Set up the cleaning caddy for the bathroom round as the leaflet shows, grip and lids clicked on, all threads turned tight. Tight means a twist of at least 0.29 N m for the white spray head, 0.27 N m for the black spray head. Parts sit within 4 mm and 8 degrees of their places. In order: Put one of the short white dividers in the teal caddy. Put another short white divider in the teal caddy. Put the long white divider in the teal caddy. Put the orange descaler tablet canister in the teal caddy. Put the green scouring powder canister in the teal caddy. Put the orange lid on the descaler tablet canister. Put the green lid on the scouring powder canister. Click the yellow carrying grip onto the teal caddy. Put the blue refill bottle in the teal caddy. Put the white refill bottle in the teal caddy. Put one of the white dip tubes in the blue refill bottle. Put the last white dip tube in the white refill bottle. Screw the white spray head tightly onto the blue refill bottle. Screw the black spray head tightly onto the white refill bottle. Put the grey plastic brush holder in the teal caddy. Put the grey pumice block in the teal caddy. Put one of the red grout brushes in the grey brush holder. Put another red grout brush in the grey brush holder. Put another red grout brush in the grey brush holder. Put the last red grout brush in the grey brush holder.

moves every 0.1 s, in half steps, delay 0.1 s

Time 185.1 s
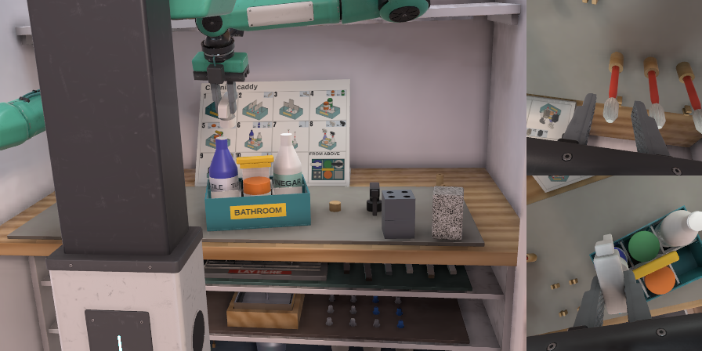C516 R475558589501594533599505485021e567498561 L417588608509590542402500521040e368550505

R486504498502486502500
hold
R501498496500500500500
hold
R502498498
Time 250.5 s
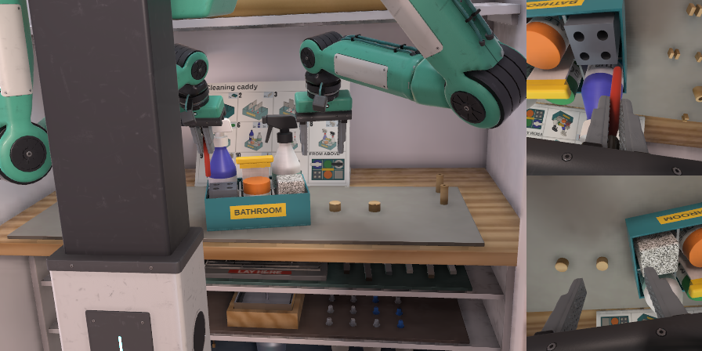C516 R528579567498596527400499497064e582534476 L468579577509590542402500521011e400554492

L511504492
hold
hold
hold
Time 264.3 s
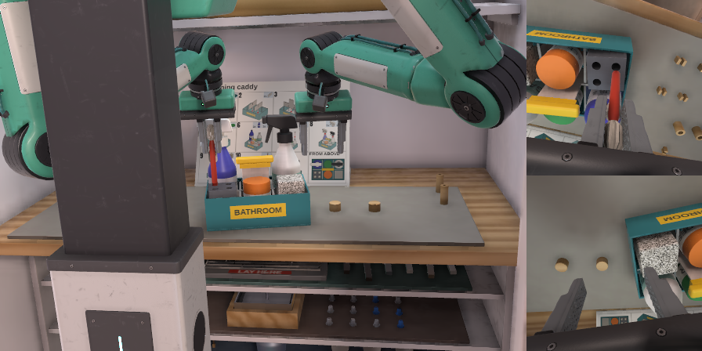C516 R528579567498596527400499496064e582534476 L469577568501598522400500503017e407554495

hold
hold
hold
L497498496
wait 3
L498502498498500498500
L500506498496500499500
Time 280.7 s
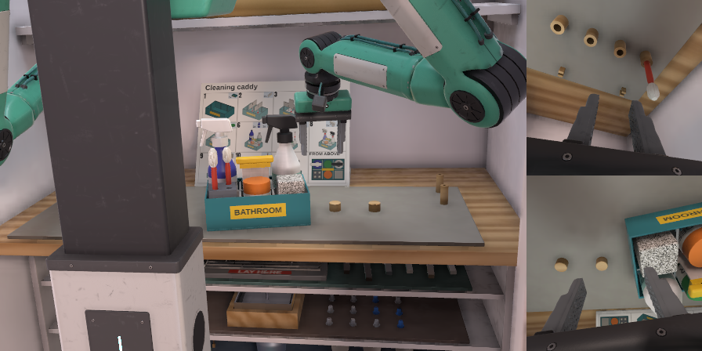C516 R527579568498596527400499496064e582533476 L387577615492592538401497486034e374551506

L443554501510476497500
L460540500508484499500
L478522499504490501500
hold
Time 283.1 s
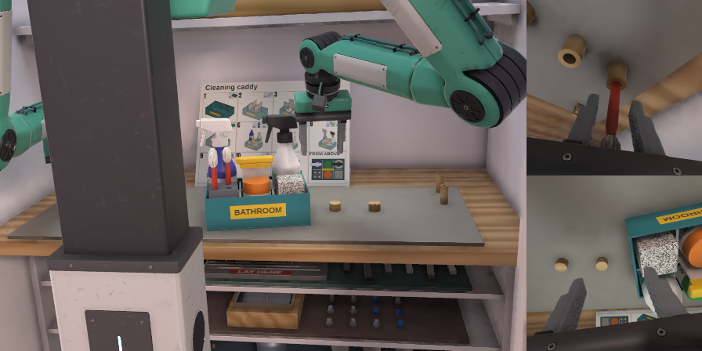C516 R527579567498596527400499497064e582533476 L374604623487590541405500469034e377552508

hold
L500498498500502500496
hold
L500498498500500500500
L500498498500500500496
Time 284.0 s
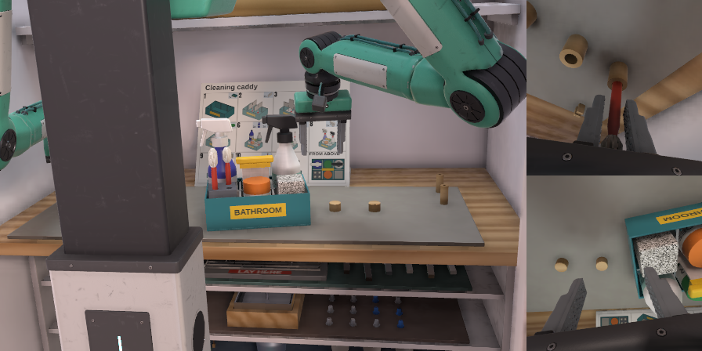C516 R527579567498596527400499496064e582533476 L374604623487590541405500470022e377552508

hold
L500498498500500500496
hold
L500498498500500500496
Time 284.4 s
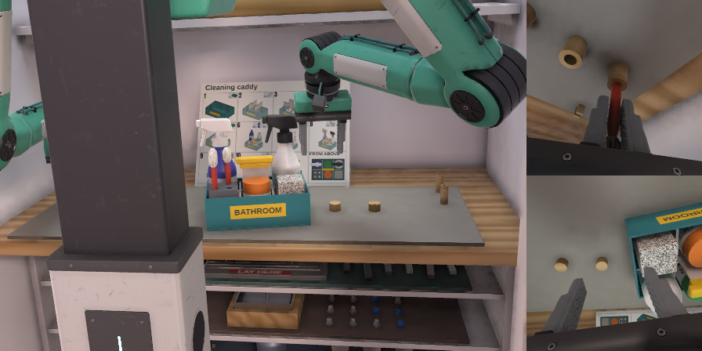C516 R527579567498596527400499496064e582533476 L374604623487590541405500470014e377552508

hold
L500498498500500500497
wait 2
L500484498
L500456498
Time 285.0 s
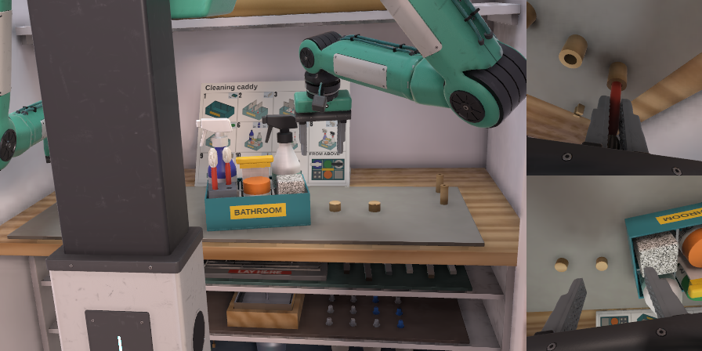C516 R527579567498596527400499497064e582533476 L374604623487590541405500470011e377552508

L500426498
L500404498
L515414481
L544442455
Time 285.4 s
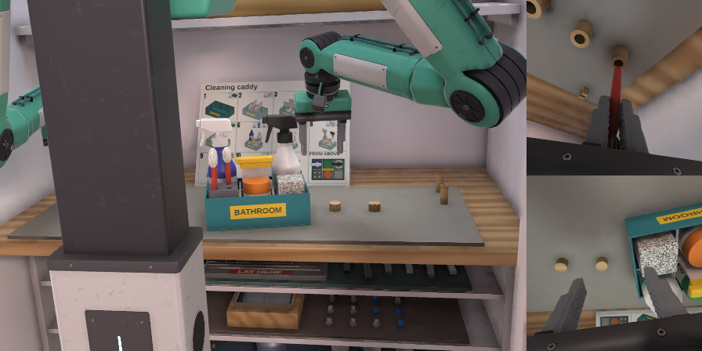C516 R527579567498596527400499497064e582533476 L374588623487590541405500470011e375551508

L567474433
L578488427
L584492428
L587492434
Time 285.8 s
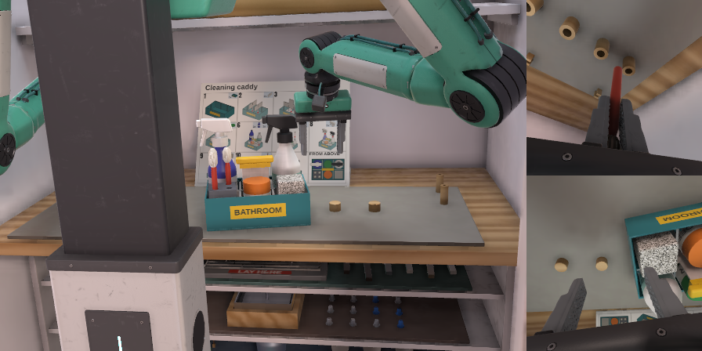C516 R527579567498596527400499497064e582533476 L388583610487590541405500470011e383553497

L588492440
L590492442
L590490442
L590490442502500500500
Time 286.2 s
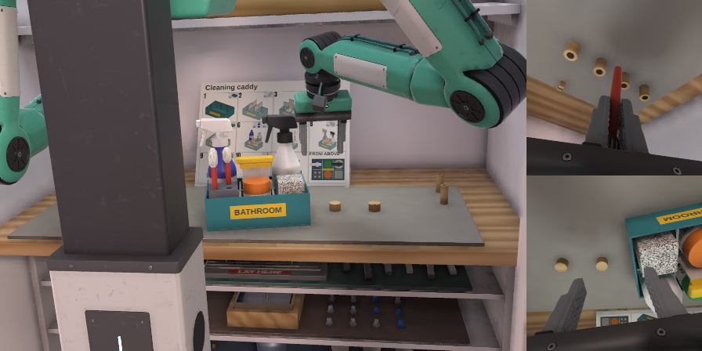C516 R528579567498596527400499497064e582533476 L407581598487590541405500470011e393553487

L590490440
L588490442e545492461
L588490442e545490465
L590492442e547488463
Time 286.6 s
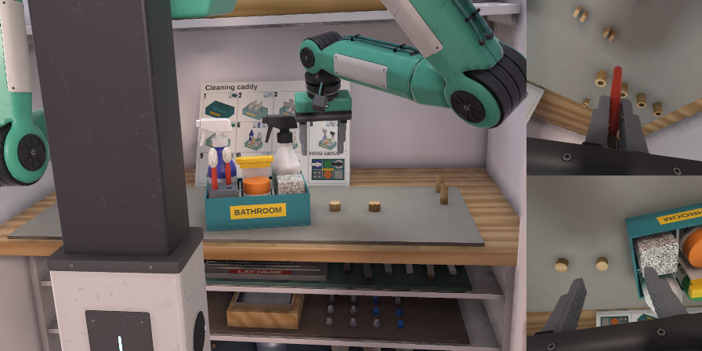C516 R528579567498596527400499497064e582533476 L426579586487590542405500470011e403552478

L590492440e549486462
L588492440e539486466
L586492438e513494482
L585492436e504496489
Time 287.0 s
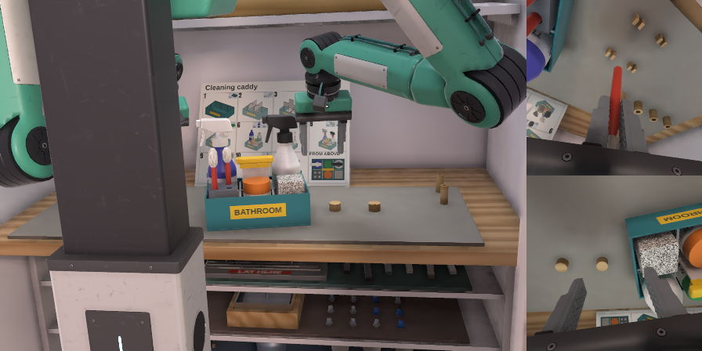C516 R528579567498596527400499497064e582533476 L448578572487590541405500470011e410549471

L583494435500498498500e498500500
L583494435e508498501
L584494441500500500500e505506519
L589494450e514510536
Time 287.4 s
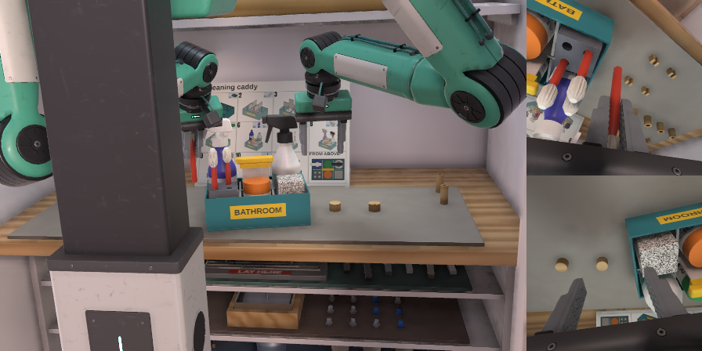C516 R528579567498596527400499496064e582534476 L463577560487590541405501469011e411549472

L575500485e514516565
L544506538e518514576
L516510568e519510570
L502514564e509508557
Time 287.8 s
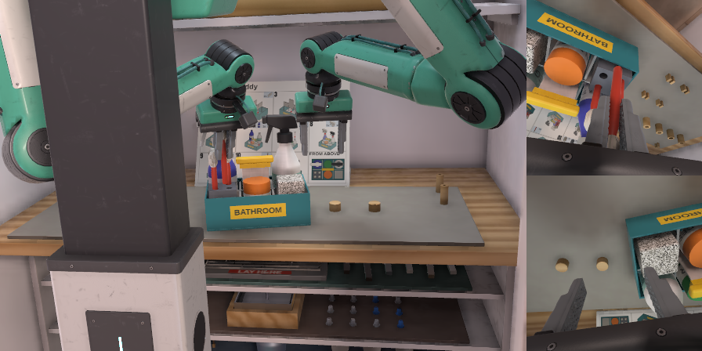C516 R528579567498596527400499497064e582534476 L477578564486590541405500469011e415552486

L496510541e496506543
L496504517e493504523
hold
hold
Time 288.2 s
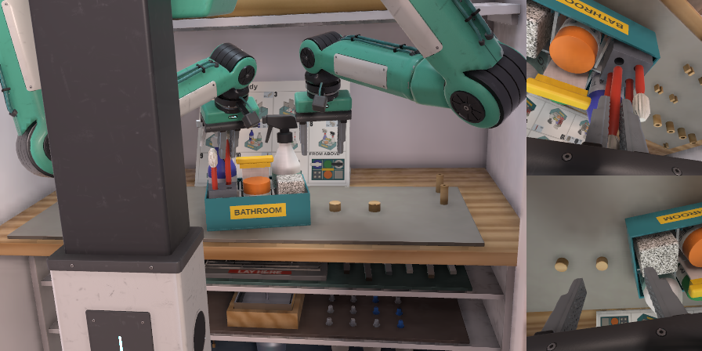C516 R528579567498596527400499496064e582534476 L477580569487590541405500469011e414553491

hold
L498508498500492500500
L496520499500486500500
L498534498
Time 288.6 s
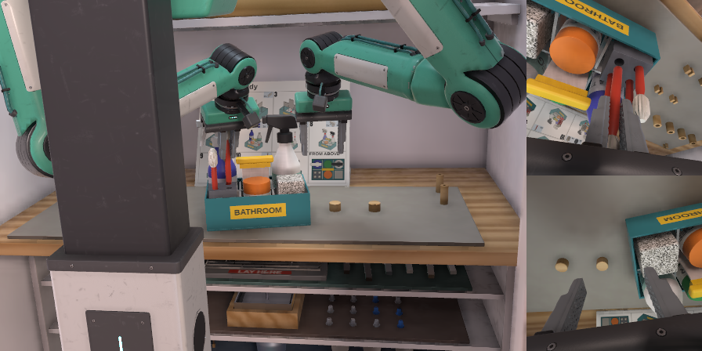C516 R528579567498596527400499497064e582534476 L477582569485590540407500464011e415552491

L498542498
L498546498
L498544498
L498534498
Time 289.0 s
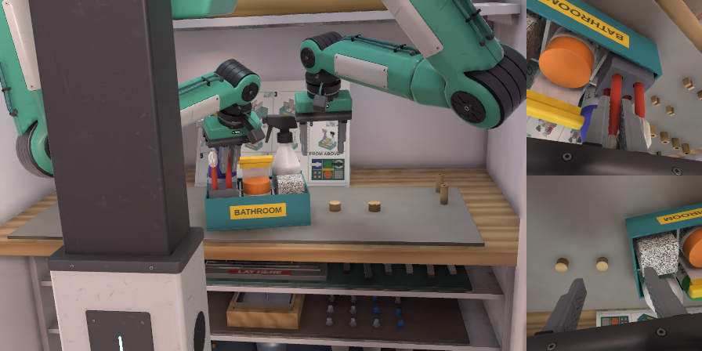C516 R528579567498596527400499496064e582534476 L477591569484590540407500463011e414552490

L498524498
L498512498
hold
hold
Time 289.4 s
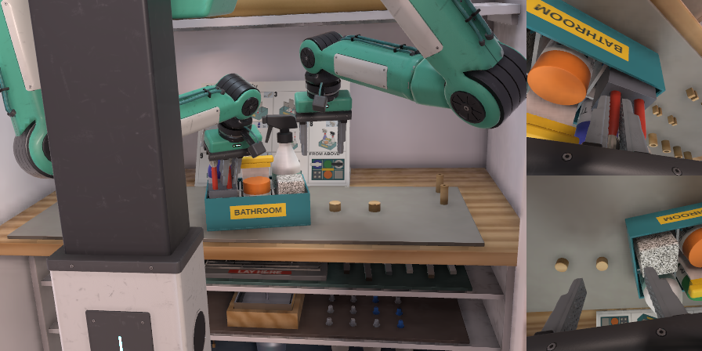C516 R528579567498596527400499496064e582534476 L477594569484590540407500463011e414552490

hold
L498498498500500500509
L498496498
hold
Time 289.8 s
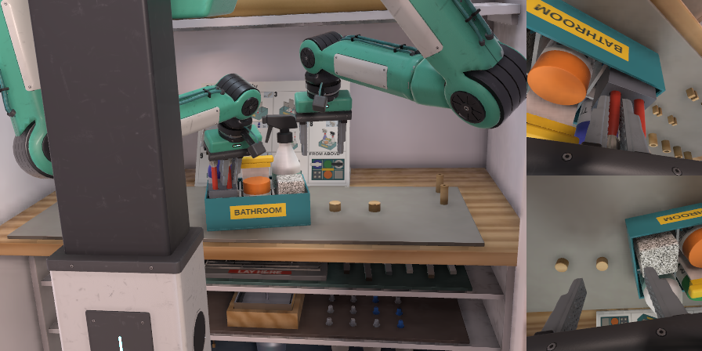C516 R528579567498596527400499496064e582534476 L477594569484590540407500463020e414552490

L499494496
L502476488
L505454479e505498493
L509428468e504500501
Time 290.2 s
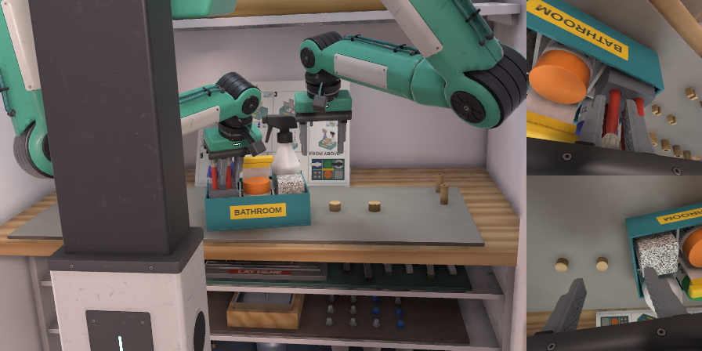C516 R528579567498596527400499496064e582534476 L477591568484590540407500463020e415552488

L508414460500502500500e497502509
L488418459496524499500e472504500
L460434462490548498500
L434452466486568498500
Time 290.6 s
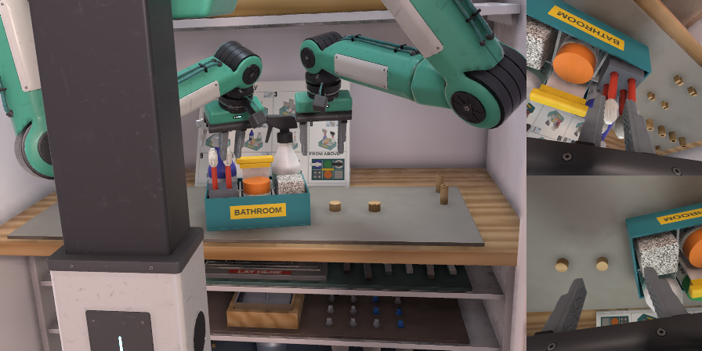C516 R528579567498596527400499496064e582534476 L476574559492592539402500479020e408553488

L422466469486576500500
L419474470486578502500e374500533
L423476471486574504500e381492542
L436480477486562504500
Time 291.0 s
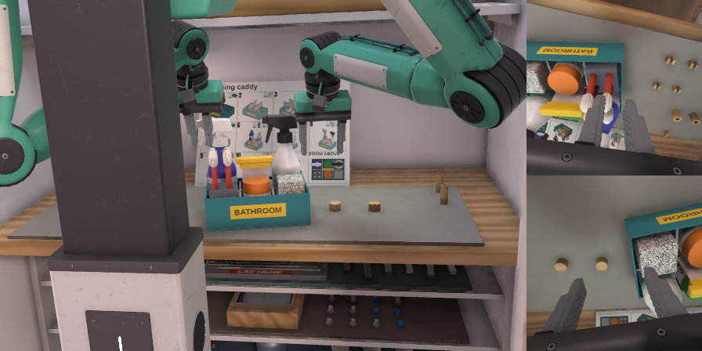C516 R527579567498596527400499496064e582534476 L461567553511595529405501532020e383553493

L451484481490548503500
L472490488494528503500
L489496494
hold
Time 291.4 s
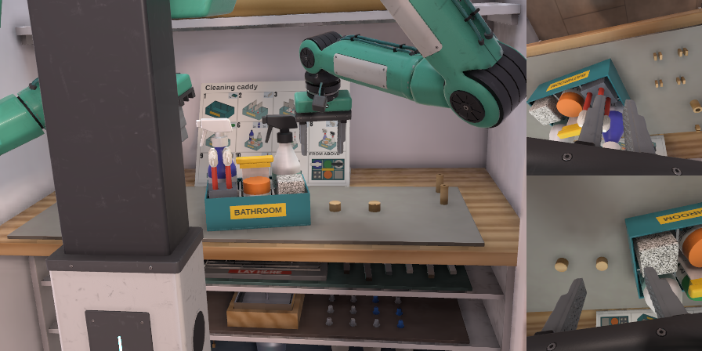C516 R527579567498596527400499497064e582533476 L454565550515596522415501553020e374551497

hold
L498500498500500500500
hold
hold
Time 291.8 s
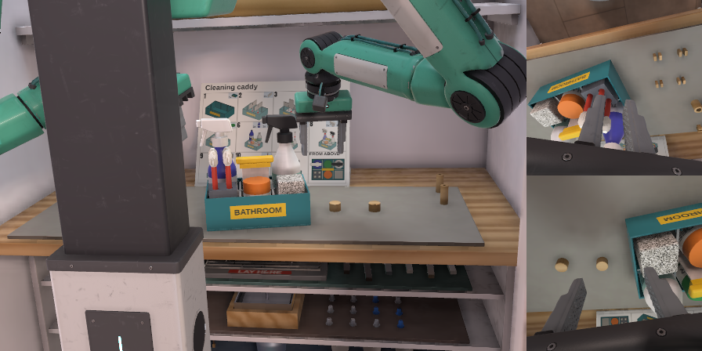C516 R528579567498596527400499496064e582533476 L454565550515596522415501553020e374551497

hold
hold
hold
hold
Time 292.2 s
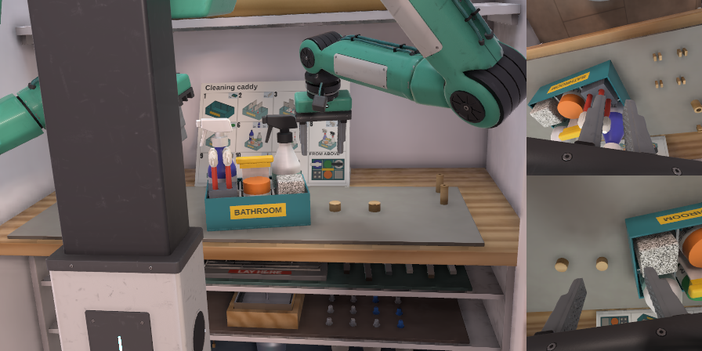C516 R528579567498596527400499496064e582533476 L454565550515596522415501553020e374551497

hold
hold
hold
hold
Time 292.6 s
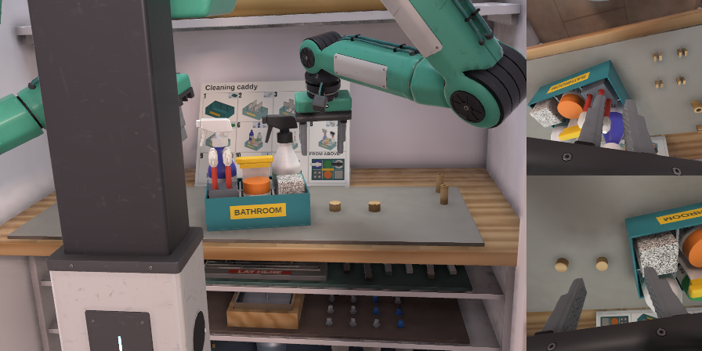C516 R528579567498596527400499496064e582533476 L454565550515596522415501553020e374551497

done
